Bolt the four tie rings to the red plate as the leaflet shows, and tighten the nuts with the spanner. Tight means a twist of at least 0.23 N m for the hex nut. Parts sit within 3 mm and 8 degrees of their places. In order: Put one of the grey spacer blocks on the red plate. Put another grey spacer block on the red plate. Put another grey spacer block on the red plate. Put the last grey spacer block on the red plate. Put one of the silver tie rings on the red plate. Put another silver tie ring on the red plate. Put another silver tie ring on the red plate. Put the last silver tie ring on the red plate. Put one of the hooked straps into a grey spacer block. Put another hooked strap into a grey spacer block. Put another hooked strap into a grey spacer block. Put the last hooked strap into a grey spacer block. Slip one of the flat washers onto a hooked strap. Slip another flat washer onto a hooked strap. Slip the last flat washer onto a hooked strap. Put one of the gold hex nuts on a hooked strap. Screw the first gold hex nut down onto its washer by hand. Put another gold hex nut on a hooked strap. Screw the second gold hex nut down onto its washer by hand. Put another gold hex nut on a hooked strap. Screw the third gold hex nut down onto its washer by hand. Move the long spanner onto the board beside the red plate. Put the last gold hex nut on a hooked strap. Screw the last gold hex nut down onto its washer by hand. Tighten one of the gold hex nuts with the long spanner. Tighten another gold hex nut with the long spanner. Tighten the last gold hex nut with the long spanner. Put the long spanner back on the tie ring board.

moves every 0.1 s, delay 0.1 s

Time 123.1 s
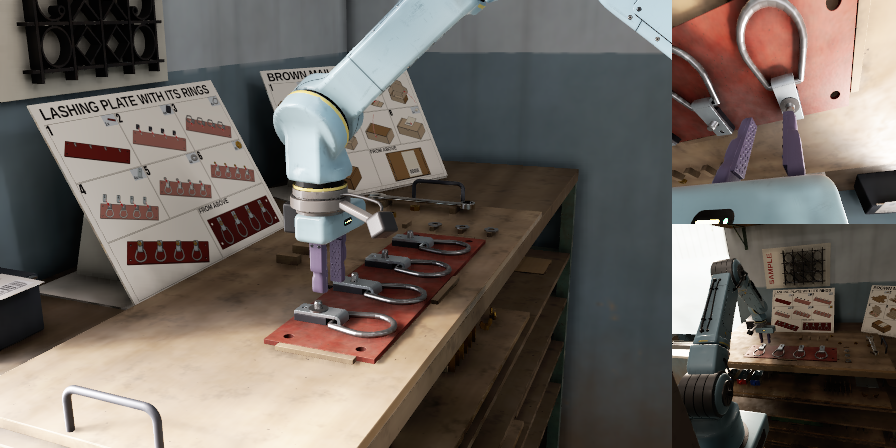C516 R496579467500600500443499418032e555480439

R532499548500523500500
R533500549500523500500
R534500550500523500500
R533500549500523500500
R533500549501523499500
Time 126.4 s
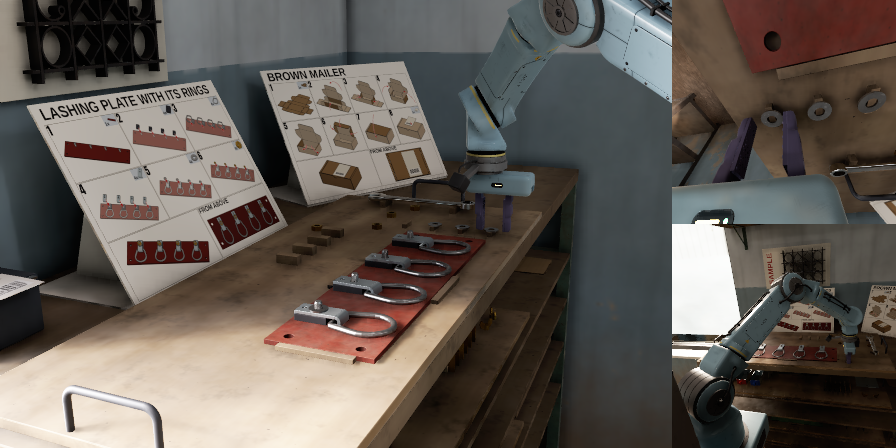C516 R560589554500600500410500544032e575497485

hold
R500500500500500500468
hold
hold
hold
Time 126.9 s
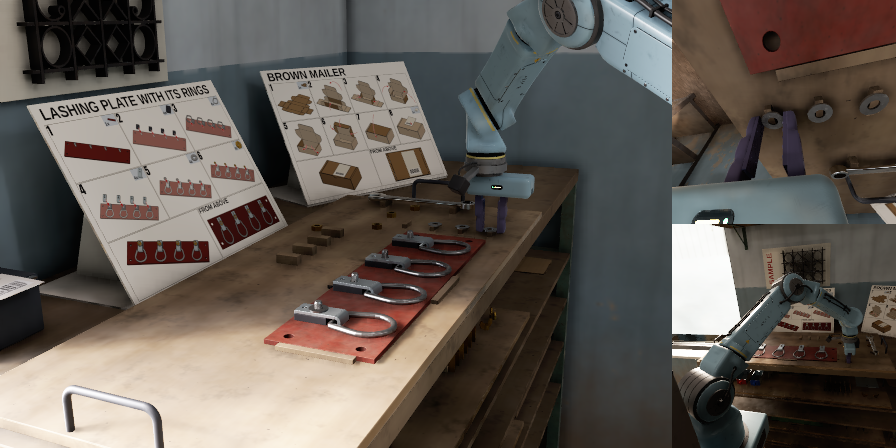C516 R560589555500600500410500544023e575498485

hold
hold
hold
hold
R499489499
R497478497
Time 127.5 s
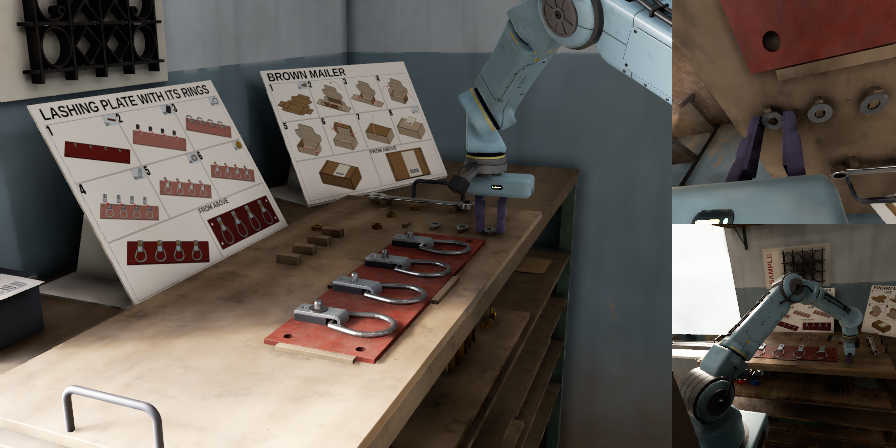C516 R559587554500600500410500544023e575497485

R486474484500495500500
R473480470500491500500
R465488460500488500500
R462496456500487499500
R461500455500487499500
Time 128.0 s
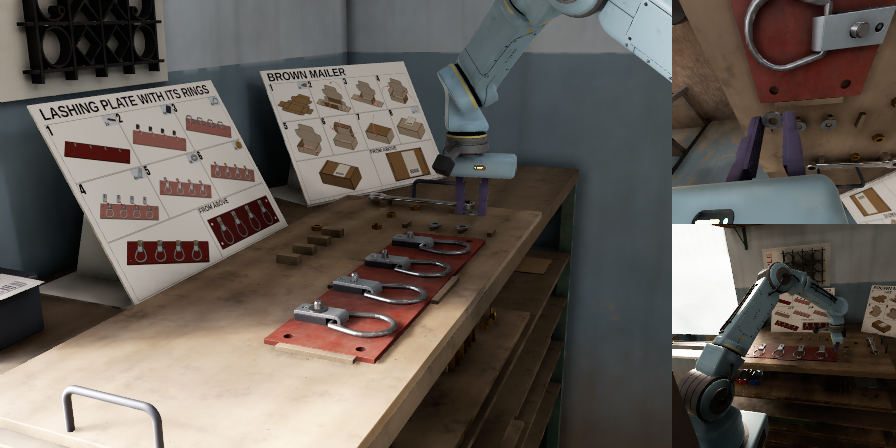C516 R545578539500600501404500529023e570487472

R460500454499486500500
R460500454499486500500
R461500454500487500500
R461500455500487500500
R461500455500486500500
